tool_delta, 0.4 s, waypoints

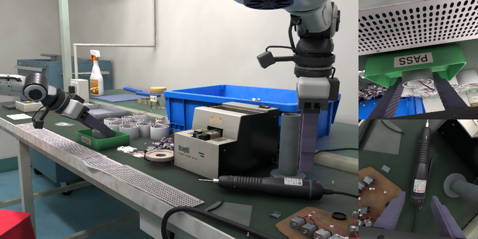R 246 205 669, 4 99 14, 27 -14 95, 59. L -237 256 1117, 61 60 52, -65 0 76, 65. Camera 292, 0 19 98, 100 0 0

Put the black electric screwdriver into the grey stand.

R500499504 L496498495500500500510
